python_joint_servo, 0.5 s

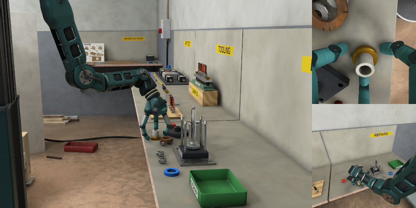R joints -26 10 81 -38 -77 -108, 454 112 17, 0 0 -100, -75 66 0, 58, tips 0 -37 152, 32 18 152, -32 19 152. Torso joints 822. Base. Camera 192 -1298 433, 18 96 -20, 98 -18 -1
arm.servo_j([-0.460, 0.176, 1.418, -0.658, -1.340, -1.889])
arm.gripper.move(0.058)
arm.move_thumb(0.000, -0.037, 0.152)
arm.move_index(0.032, 0.018, 0.152)
arm.move_middle(-0.032, 0.019, 0.152)
torso.move(0.822)
base.move(0.000, 0.000, 0.000)

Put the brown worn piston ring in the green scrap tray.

arm.servo_j([-0.447, 0.156, 1.545, -0.625, -1.378, -2.019])
arm.gripper.move(0.059)
arm.move_thumb(0.000, -0.038, 0.152)
arm.move_middle(-0.034, 0.019, 0.152)
